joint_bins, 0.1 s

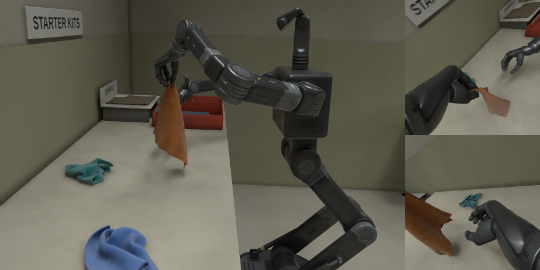R joints 78 55 -80 99 100 -28 46, 544 -107 200, -9 82 -56, 99 10 -1, 26, tips 15 27 124, 21 67 125, 4 68 125, -13 68 122, -27 70 110. L joints 107 35 -71 91 88 -81 38, 520 83 382, -7 -16 -98, -92 40 0, 0, tips 16 -37 126, 22 -50 126, 4 -52 127, -12 -47 122, -28 -49 109. Torso joints 282. Base. Camera 375 1477 602, 1 -96 -29, -100 -2 4

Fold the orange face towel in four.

126 125 131 126 133 128 123 70 128 128 128 128 128 128 128 128 128 128 128 128 128 128 128 127 127 129 125 132 127 119 0 128 128 128 128 128 128 128 128 128 128 128 128 128 128 128 128 128 128 128
